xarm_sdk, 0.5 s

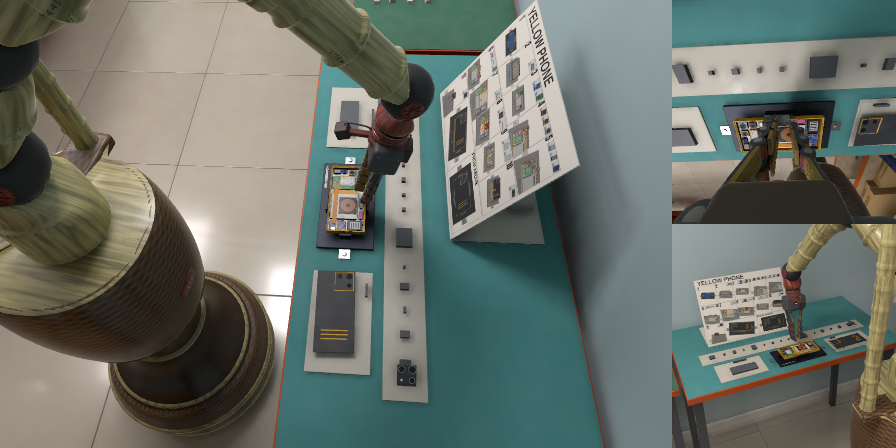R 548 222 73, -19 -2 -98, 12 -99 0, 17. Base. Camera 612 -294 835, -13 49 -86, 98 19 -3
arm.set_servo_cartesian([547.6, 221.5, 73.0, -179.8, 11.2, 7.2])
arm.set_gripper_position(111)
base.move(0.0, 0.0, 0.0)

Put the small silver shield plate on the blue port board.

arm.set_servo_cartesian([493.3, 158.8, 64.7, -180.1, -0.3, 7.7])
arm.set_gripper_position(74)
